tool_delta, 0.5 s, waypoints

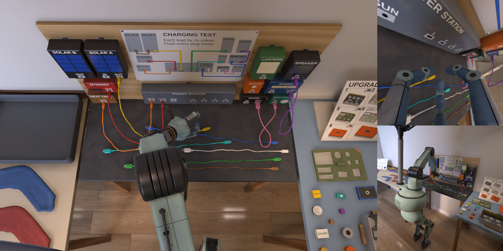R 34 1011 408, 60 55 58, 80 -40 -45, 26, tips 0 -21 147, 18 10 146, -18 11 146. Base. Camera 1877, 1 94 35, 100 -1 0

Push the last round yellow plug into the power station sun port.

R461506552488489510499t500500500i500500500m501500500
